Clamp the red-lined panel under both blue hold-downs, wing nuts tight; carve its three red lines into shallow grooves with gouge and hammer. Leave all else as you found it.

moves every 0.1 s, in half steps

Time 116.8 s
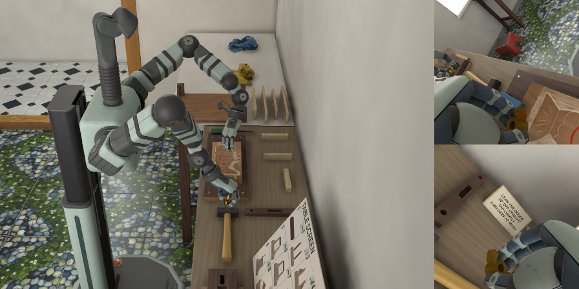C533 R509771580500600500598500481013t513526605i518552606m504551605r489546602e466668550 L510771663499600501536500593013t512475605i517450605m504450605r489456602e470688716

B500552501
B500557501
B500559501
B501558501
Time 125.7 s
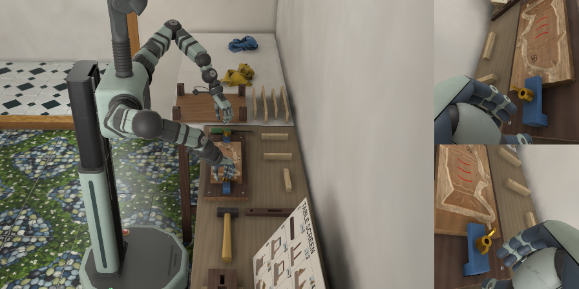C533 R505777620500600500572500570027t513519605i517559606m503559605r489559602e448687561 L505778726500600500434500575027t513481605i517440606m504441605r490440602e447699792

L496498504500490500500
hold
hold
hold
Lt499501500i500498500m500501500
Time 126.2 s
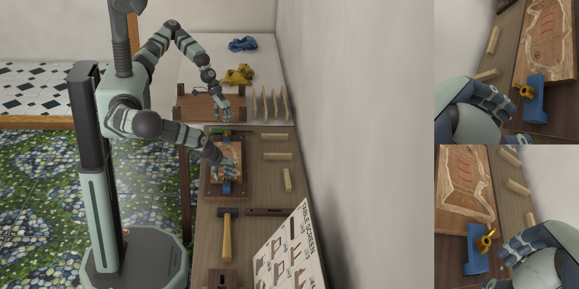C533 R505777620500600500572500569027t513519605i517559606m503559605r489559602e448687561 L504778727500600500430500572027t513481605i517440606m504441605r490440602e447699793

Lt499508501i499491501m500509494r500505498
Lt500518501i498480501m501520479r501517487
Lt500525499i496476498m501521469r502525470
Lt500522498i496481497m502510469r501518462
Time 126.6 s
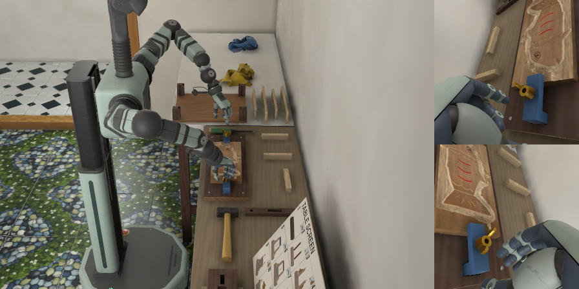C533 R505777620500600500572500569027t513519605i517559606m503559605r489559602e448687561 L504778727500600500431500572044t512497606i515421607m504461585r490459587e447699793

Lm501503479r501508469
Lr500500484
Lm500500495r500500493
Lm500500498
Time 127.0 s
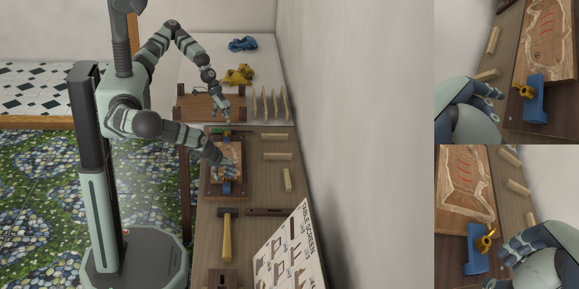C533 R505777620500600500572500569027t513519605i517559606m503559605r489559602e448687561 L504778727500600500431500572060t512510603i513411604m505463563r491466556e447699793

hold
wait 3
Rt500496501i500506501m500496497r500498500
Rt499486501i498516501m501485486r501487492
Rt500477500i497524499m502478470r502476477
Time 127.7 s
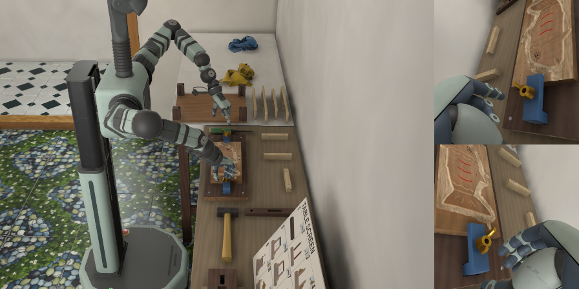C533 R505777620500600500572500569032t512514605i517566607m503552600r490555600e448687561 L504778727500600500431500572060t512510603i513411604m505463563r491466555e447699793

Rt500476498i496522497m502485468r502478461
Rt500483497i497514497m501494474r502489466
Rr501498481
Rt500497499m500500494r500501492
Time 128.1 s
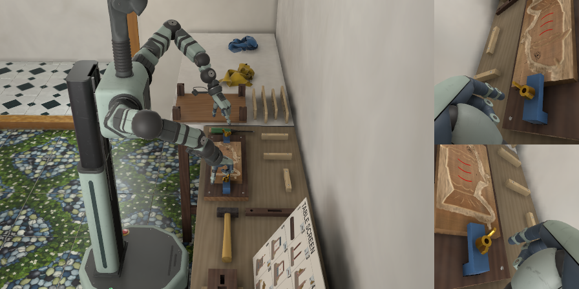C533 R505777620500600500572500569060t512491603i513589604m505537565r492533560e448687561 L504778727500600500431500572060t512510603i513411604m505463563r491466555e447699793

Rr500501496
hold
Rr500500499
hold
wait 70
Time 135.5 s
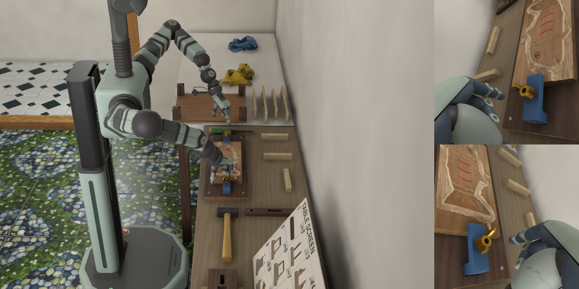C533 R505777620500600500572500569061t512490603i513589604m505537563r492534556e448687561 L504778727500600500431500572060t512510603i513411604m505463563r491466555e447699793

R499514499 L494512500
R499528499 L493526501500498503500
R499532499 L494532500
R500528500 L499528499500500500500
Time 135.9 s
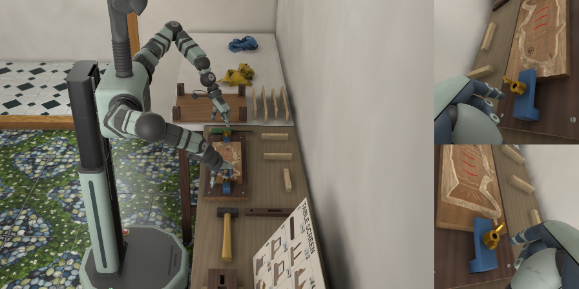C533 R505782619500600500572500569061t512490603i513589604m505537563r492534556e450689561 L504784727499600500430499571060t512510603i513411604m505463563r491466555e448700792

R499520499 L499518499
R495508497 L499508499
R478500485 L511502482
R463498477 L518500463
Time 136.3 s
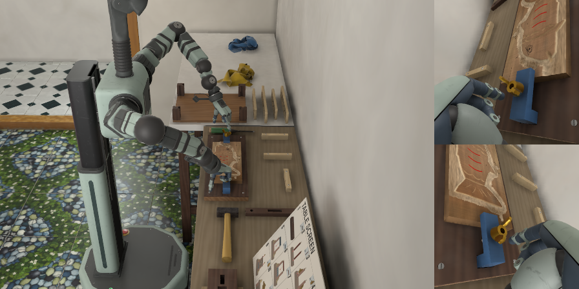C533 R503784618500600500572500569061t512490603i513589604m505537563r492534556e449691560 L505786726499600500430500572060t512510603i513411604m505463563r491466555e452700791

R454500493 L500498452
R452500518e485508492 L474500453
R468500542e518498511 L455498473
R491498553e548488530 L443500500i502499500
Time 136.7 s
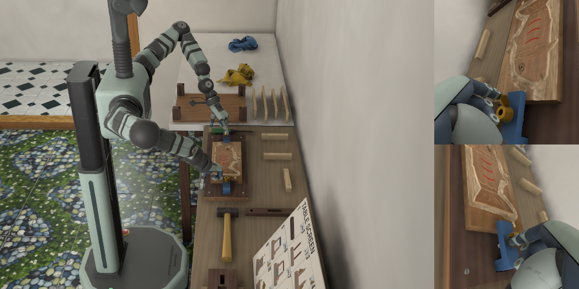C533 R495785622500600500572500569060t512490603i511588604m505537563r492534556e446692558 L500786717500600500430499571061t512510603i511409603m505463563r491466555e457698787

R518498548i502500500e561484542 L453500531
R541498534500498500500i503502500e555488537 L472500549i502502501
R549500504e533498522 L501500552i501504502
R547500477i501506498e508504503 L529502544i500505502
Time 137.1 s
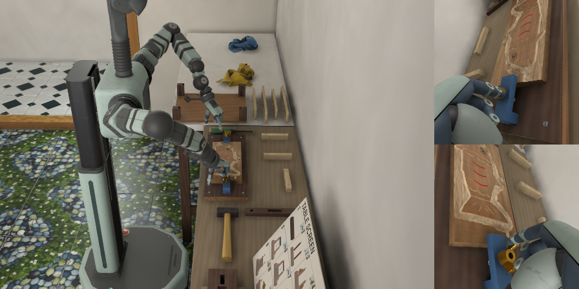C533 R503784626499600500571501570059t512490603i515586605m505537563r492534556e456690565 L497786726499600500431500572061t512510603i515409603m505463563r491466555e446703794

R528500453i499505498 L547500523
R503500444i498505498 L553500496
R473500452i498502499 L540498467i498500500e556484466
R449500470i497498500 L520498447i498498499
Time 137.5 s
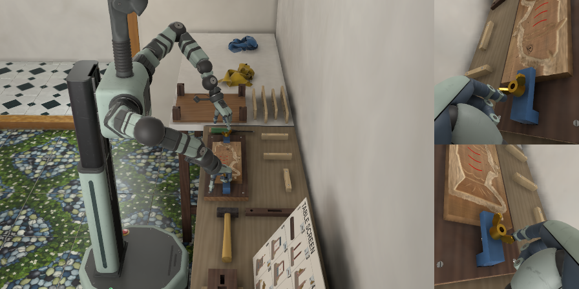C533 R502785617500600500572500570064t512490603i514595601m505537563r492534556e449692560 L506786724499600500430499572058t512510603i513416605m505463563r491466555e452700790

R445500501i498495502 L487498447i499496498
R453500528i499494502 L464496457i499495498
R475500547i501494502 L447498483i501494498
R500498554i503495502 L443500511i502494498
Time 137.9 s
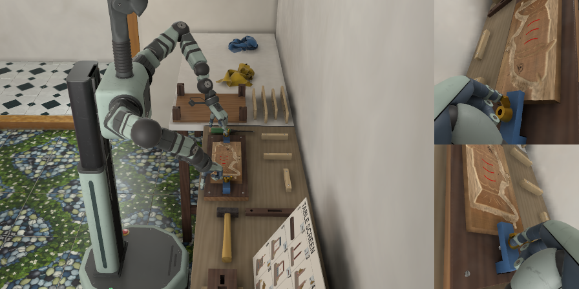C533 R495785623500600500572500569059t512490603i510587604m505537563r492534556e447692558 L499786717500600500430500571061t512510603i511411603m505463563r491466555e456699788

R526498544 L457502539i503496499
R545498527i503501500 L481502554
R550500496 L513502550
R543500467i501503499 L536500537i500501500
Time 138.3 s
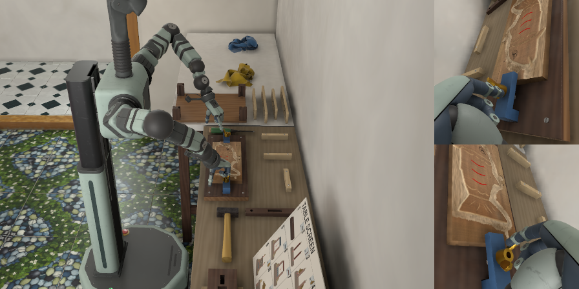C533 R503785626499600500571500570058t512490603i515584605m505537563r492534556e456690565 L497786727499600500431500572062t512510603i515408603m505463563r491466555e445703794

R519500449i499502499 L550500511i498502500
R493500444i499499500 L552500483i498502500
R464502457i498496501 L534498457i497500500
R446502478i498493502e451516466 L507496445
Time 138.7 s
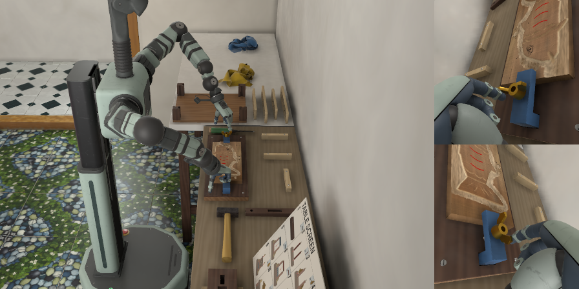C533 R501785617500600500572500570060t512490603i514588604m505537563r492534556e448692560 L506787723499600500430499572059t512510603i513413604m505463563r491466555e454700789

R444500510i498491502 L477496451e528498483
R457498536i500492502 L455498465i500497498e507504496
R486498550i501495501 L445500495
R514498552i501503500 L448500522i502499500
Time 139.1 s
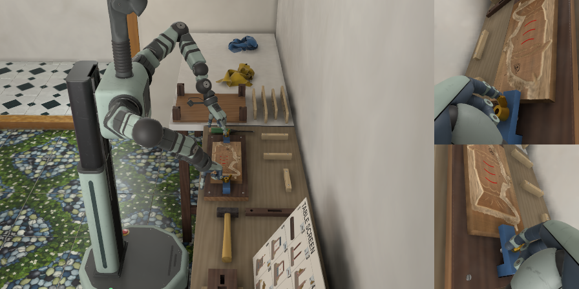C533 R495785624500600500572500570055t512490603i513579606m505537563r492534556e448692559 L498786718500600500430500571062t512510603i511408602m505463563r491466555e456700788

R535500536i500509498 L468502545i502501501
R549500513i500509498 L493500555i502504501
R546498483 L521500545i501507502
R532498461 L544500528i500507502
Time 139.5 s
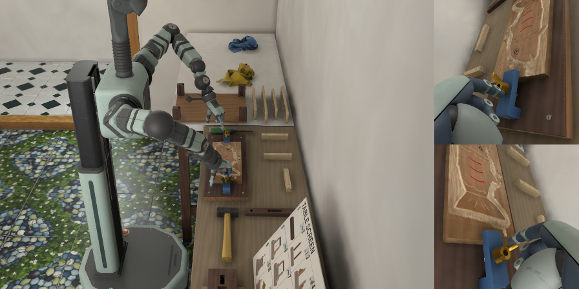C533 R504785625499600500571500570060t512490603i514588604m505537563r492534556e456690565 L499786727499600500431500572060t512510603i515411603m505463563r491466555e445704795

R506500447i500501500 L551500500i499507502
R483500445 L545498473i498506502
R458502465i498498500 L523498450i498504501
R444502491 L496498445i499502501
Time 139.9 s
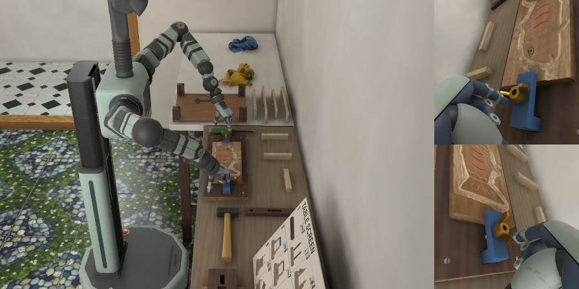C533 R502785617500600500572500570062t512490603i513592603m505537563r492534556e447692559 L507787723499600500430499572056t512510603i512421606m505463563r491466555e455700789

R448500520i499496502 L466498456
R465498542 L446498473
R493498552i501501500 L440500502
R520498549i502501500 L450502531i504503501e447526539
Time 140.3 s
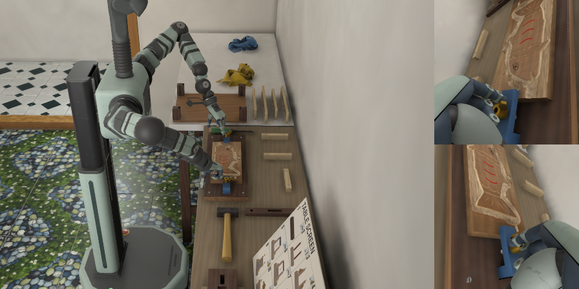C533 R496786624500600500572500570059t512490603i511586605m505537563r492534556e449691560 L497786718500600500430500572057t512511603i513418606m505463563r491466555e455699789

R541498531i503502500 L476502551
R552498507i502504499 L503500554
R545500476i502507498e504508499 L532500539i499496499
R528500453i500507498e480514480 L549500516i499492498
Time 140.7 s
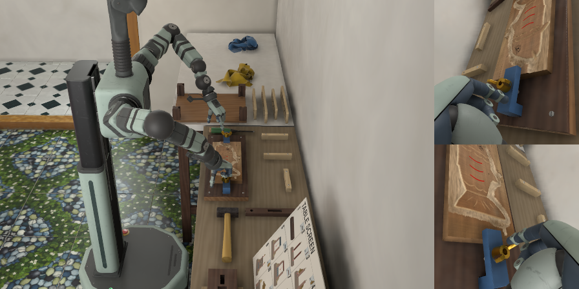C533 R505785624500600500571500570060t512490603i515588604m505537563r492534556e456690565 L500787728499600500430500572057t512510603i514418606m505463563r491466555e446704794

R500500443i499505498 L549498486i499492498
R473500449 L536498462
R452500476i498500500 L506498452
R448500501i498498501 L483496454
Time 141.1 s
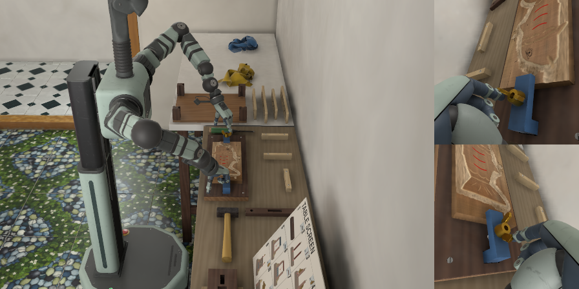C533 R500785617500600500572500570063t512490603i513593602m505537563r492534556e447693558 L506787721499600501430499571060t512510603i512412604m505463563r491466555e455700788

R470492505i499497501 L486490478i501499500
R499480499i500496502 L497480500
R509462495 L504462507
R507448496 L504448507
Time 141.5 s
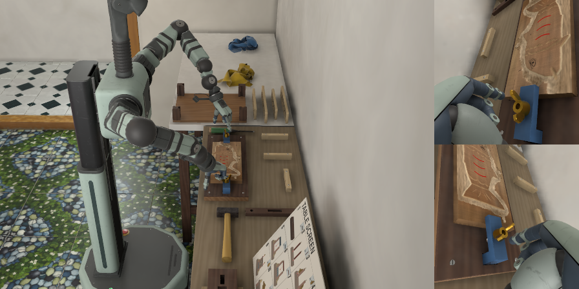C533 R499780617500600500572500570060t512490603i512589604m505537563r492534556e443691557 L506781720500600500430500572061t512510603i513411604m505463563r491466555e455697788

R501462499i501499500 L501462504
R499486501 L499486501
hold
Ri500503499
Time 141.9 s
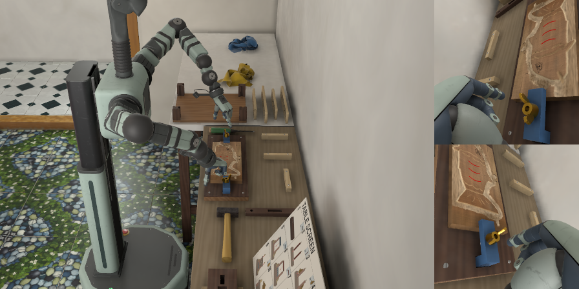C533 R499777617500600500572500570059t512490603i513585605m505537563r492534556e441688558 L506778720499600500430499572061t512510603i513411604m505463563r491466555e453695788

hold
hold
hold
hold
hold
